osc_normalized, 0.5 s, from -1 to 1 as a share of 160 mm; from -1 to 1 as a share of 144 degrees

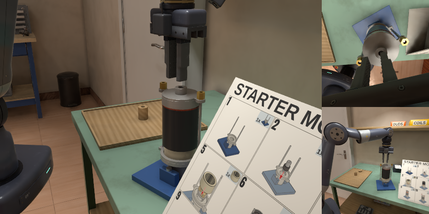R 555 -69 245, 0 0 -100, 66 -75 0, 21. Camera 577 -656 394, -9 93 -35, 100 9 -1

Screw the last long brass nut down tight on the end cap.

[-0.135, 0.102, -0.004, -0.001, 0.000, 0.127, 0.61]
